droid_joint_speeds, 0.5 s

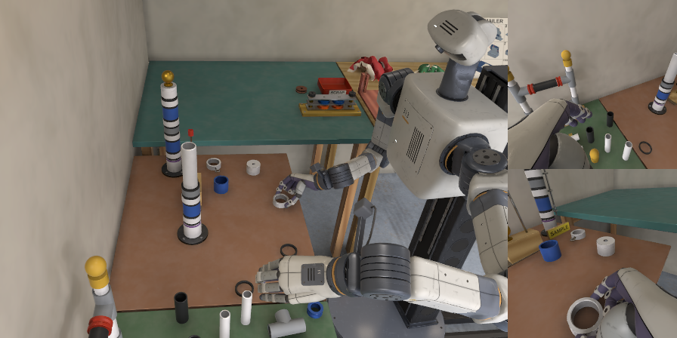R joints -13 18 -35 127 -44 -87 124, 417 -184 18, 65 16 -74, 26 -97 1, 31, tips 15 15 124, 15 78 125, 6 44 67, -10 40 59, -21 40 54. L joints 75 69 -47 75 109 -80 6, 576 415 368, -10 -52 -85, -98 20 -1, 96, tips 15 12 123, 21 -106 124, 4 -106 125, -13 -107 122, -28 -104 102. Torso joints 627. Camera 783 916 1015, -18 -78 -61, -98 19 5

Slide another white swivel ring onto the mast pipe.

[0.23, 0.19, 0.09, 0.23, 0.49, 0.01, -0.39, 0.83, 0.000, 0.000, 0.000, 0.000, 0.000, 0.000, 0.000, 0.002, -0.005, -0.002, 0.003, -0.003, -0.001, 0.002, -0.004, 0.00, 0.00, 0.00, 0.00, 0.00, 0.00, 0.00, 0.00, 0.000, 0.000, 0.000, 0.000, 0.000, 0.000, 0.000, 0.000, 0.000, 0.000, 0.000, 0.000, 0.000, 0.000, 0.000, 0.000]
